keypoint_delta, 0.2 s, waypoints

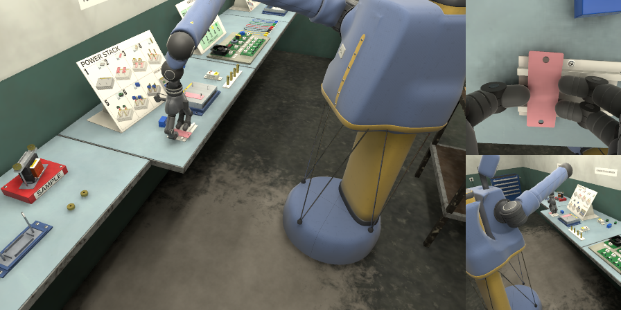R -195 744 1047, 0 100 1, 34 -1 94, 28, tips 0 -26 159, 15 25 160, -15 25 160. Base. Camera 1579, 2 63 77, 100 -3 0

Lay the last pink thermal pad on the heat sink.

R500502500503500504500500495t500501498i500499500m500499499 B500500500
